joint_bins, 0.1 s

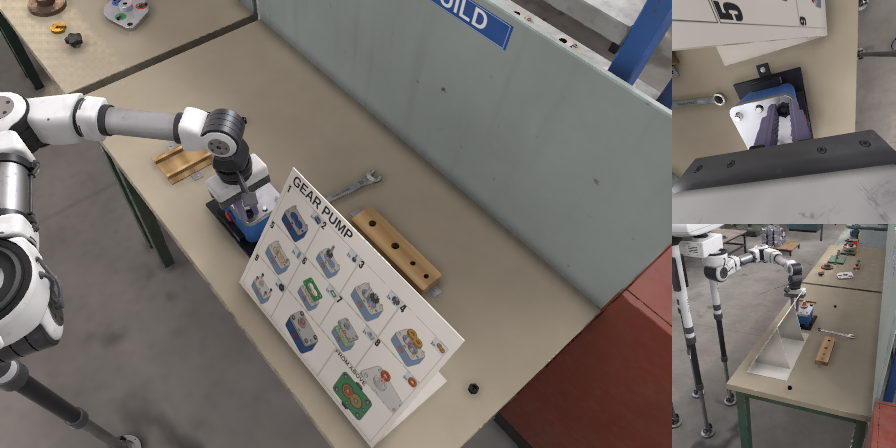R joints -74 94 89 119 85 84 46, 662 88 103, 6 -8 -100, -100 2 -6, 16. Torso joints 663. Base. Camera 372 -506 998, 38 42 -82, 77 -63 3

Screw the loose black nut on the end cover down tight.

130 128 128 126 128 131 168 27 128 128 128 128
